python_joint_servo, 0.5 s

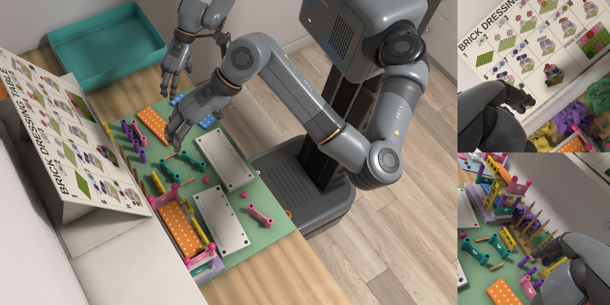R joints -3 53 -20 131 41 -61 13, 476 -205 231, 2 4 -100, 85 52 4, 96, tips 17 -13 122, 29 106 123, 6 107 125, -13 40 67. L joints 66 56 -39 116 59 -98 61, 593 128 525, 0 0 -100, -100 0 0, 96, tips 17 13 122, 29 -106 123, 6 -107 125, -18 -107 121. Torso joints 778. Base. Camera 859 647 1415, -29 -41 -86, -87 49 6
right.servo_j([-0.047, 0.927, -0.346, 2.290, 0.716, -1.056, 0.226])
right.gripper.move(0.096)
right.move_thumb(0.017, -0.013, 0.122)
right.move_index(0.029, 0.106, 0.123)
right.move_middle(0.006, 0.107, 0.125)
right.move_ring(-0.013, 0.040, 0.067)
left.servo_j([1.155, 0.979, -0.680, 2.018, 1.028, -1.705, 1.069])
left.gripper.move(0.096)
left.move_thumb(0.017, 0.013, 0.122)
left.move_index(0.029, -0.106, 0.123)
left.move_middle(0.006, -0.107, 0.125)
left.move_ring(-0.018, -0.107, 0.121)
torso.move(0.778)
base.move(0.000, 0.000, 0.000)

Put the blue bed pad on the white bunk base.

right.servo_j([-0.301, 0.591, -0.301, 2.276, 0.414, -1.066, 0.085])
right.move_ring(-0.013, 0.040, 0.068)
left.servo_j([1.154, 0.979, -0.681, 2.019, 1.027, -1.704, 1.069])
